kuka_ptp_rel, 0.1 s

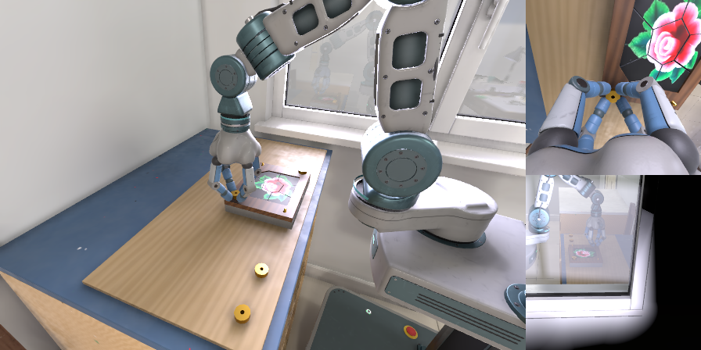R joints -37 26 5 124 0 51 -145, 491 160 64, 0 0 -100, -91 41 0, 20, tips 0 -19 156, 18 0 156, 0 20 156, -21 0 157. Torso joints 528. Base. Camera 216 545 393, 40 -76 -51, -87 -49 4

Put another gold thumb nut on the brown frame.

PTP_REL {A1 -0.18, A2 0.27, A3 -0.05, A4 0.00, A5 0.02, A6 0.04, A7 1.39}
GRIP(5.3)
